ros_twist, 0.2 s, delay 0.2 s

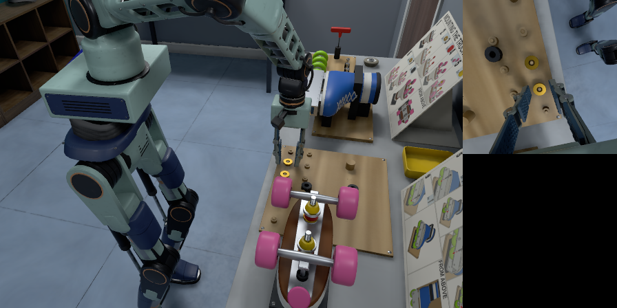R 447 58 28, 0 0 -100, -100 9 0, 40. Base. Camera 462 -741 684, -17 76 -63, 98 18 -4

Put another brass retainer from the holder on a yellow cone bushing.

twist: {linear: {x: 0.001, y: 0.001, z: -0.002}, angular: {x: 0.00, y: 0.00, z: 0.00}}
gripper: {position: 0.000}
cmd_vel: {linear: {x: 0.000, y: 0.000}, angular: {z: 0.00}}
